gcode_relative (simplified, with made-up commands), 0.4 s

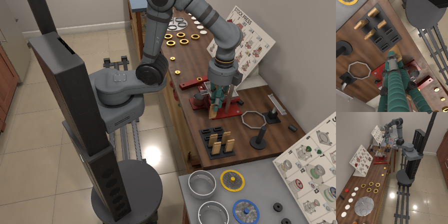R 348 -284 972, -1 -1 -100, -94 35 0, 14. Base. Camera -219 -708 1648, 42 55 -72, 79 -62 -1

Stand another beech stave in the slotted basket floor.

G91 G1 X60.3 Y55.2 Z41.3 A0.0 B1.6 C12.3 S0.0
